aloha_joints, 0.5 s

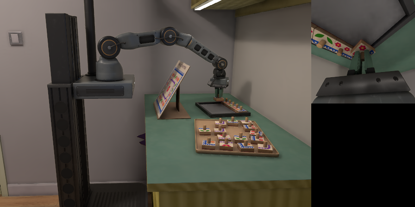R joints -11 74 48 7 53 130, 678 135 72, 7 11 -99, -84 55 0, 11. Torso joints 587. Base. Camera 247 -1405 406, 4 97 -24, 100 -4 0
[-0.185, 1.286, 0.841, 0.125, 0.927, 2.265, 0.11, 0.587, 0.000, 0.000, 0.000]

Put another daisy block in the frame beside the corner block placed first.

[-0.189, 1.361, 0.772, 0.125, 0.919, 2.267, 0.00, 0.587, 0.000, 0.000, 0.001]
